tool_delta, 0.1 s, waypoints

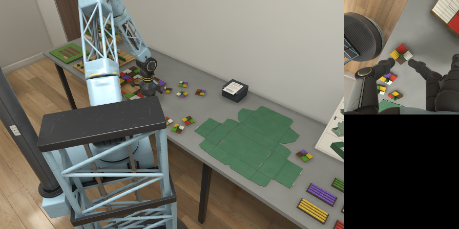R -146 935 1135, 0 100 -1, 24 1 97, 34, tips 0 -30 176, 30 125 157, 0 27 178, -30 124 157. Base. Camera 999, -2 66 75, 100 2 0

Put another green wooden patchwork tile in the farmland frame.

R502500511500500499492t500505500i500500500m500495500r500499501 B500500500
